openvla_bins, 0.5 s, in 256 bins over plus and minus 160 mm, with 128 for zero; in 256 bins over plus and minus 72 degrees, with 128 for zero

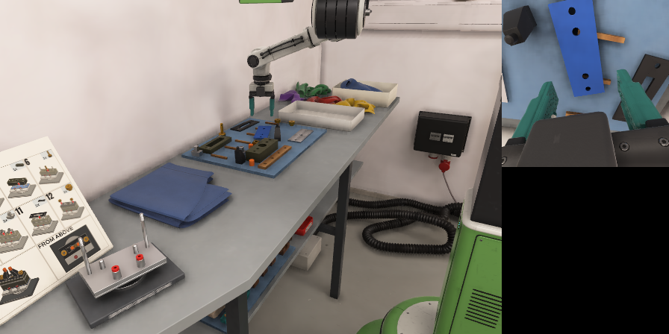R 46 -226 1527, 3 90 42, -99 -5 16, 71. Base. Camera 1397, -3 -91 -42

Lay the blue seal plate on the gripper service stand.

130 171 139 128 128 128 177 128 128 128
